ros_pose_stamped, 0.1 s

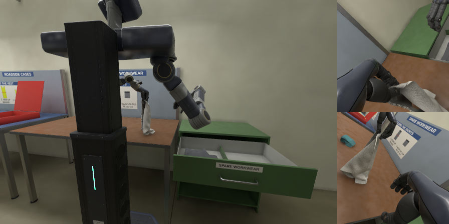R 471 -261 1032, 20 28 -94, 55 76 34, 57, tips 15 11 125, 21 83 125, 4 83 126, -13 84 122, -27 85 110. L 496 21 1089, 12 -8 -99, -82 56 -14, 0, tips 15 -37 126, 21 -53 126, 4 -53 125, -13 -47 121, -28 -49 109. Base. Camera -540 -328 1199, 97 14 -18, 15 -99 1
right_pose: {position: {x: 0.4705, y: -0.2610, z: 1.0320}, orientation: {x: 0.301, y: 0.937, z: 0.167, w: 0.052}}
right_gripper: {position: 0.0570}
right_thumb: {thumb_x: 0.0152, thumb_y: 0.0109, thumb_z: 0.1245}
right_index: {index_x: 0.0209, index_y: 0.0832, index_z: 0.1254}
right_middle: {middle_x: 0.0043, middle_y: 0.0826, middle_z: 0.1255}
right_ring: {ring_x: -0.0130, ring_y: 0.0837, ring_z: 0.1216}
right_little: {little_x: -0.0275, little_y: 0.0850, little_z: 0.1096}
left_pose: {position: {x: 0.4958, y: 0.0214, z: 1.0891}, orientation: {x: -0.466, y: 0.882, z: -0.063, w: 0.034}}
left_gripper: {position: 0.0004}
left_thumb: {thumb_x: 0.0147, thumb_y: -0.0375, thumb_z: 0.1256}
left_index: {index_x: 0.0213, index_y: -0.0530, index_z: 0.1264}
left_middle: {middle_x: 0.0044, middle_y: -0.0528, middle_z: 0.1250}
left_ring: {ring_x: -0.0127, ring_y: -0.0467, ring_z: 0.1214}
left_little: {little_x: -0.0281, little_y: -0.0492, little_z: 0.1088}
base: {forward: 0.0000, left: 0.0000, turn_left: 0.000}

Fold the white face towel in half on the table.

right_pose: {position: {x: 0.4705, y: -0.2611, z: 1.0321}, orientation: {x: 0.301, y: 0.938, z: 0.167, w: 0.053}}
right_gripper: {position: 0.0569}
right_thumb: {thumb_x: 0.0151, thumb_y: 0.0111, thumb_z: 0.1244}
right_index: {index_x: 0.0213, index_y: 0.0835, index_z: 0.1256}
right_middle: {middle_x: 0.0043, middle_y: 0.0825, middle_z: 0.1255}
right_ring: {ring_x: -0.0130, ring_y: 0.0838, ring_z: 0.1217}
right_little: {little_x: -0.0273, little_y: 0.0849, little_z: 0.1097}
left_pose: {position: {x: 0.5005, y: 0.0280, z: 1.1121}, orientation: {x: -0.477, y: 0.875, z: -0.071, w: 0.041}}
left_gripper: {position: 0.0000}
left_thumb: {thumb_x: 0.0202, thumb_y: -0.0799, thumb_z: 0.1029}
left_index: {index_x: 0.0187, index_y: -0.0284, index_z: 0.1149}
left_middle: {middle_x: 0.0048, middle_y: -0.0430, middle_z: 0.1202}
left_ring: {ring_x: -0.0126, ring_y: -0.0471, ring_z: 0.1215}
left_little: {little_x: -0.0280, little_y: -0.0492, little_z: 0.1088}
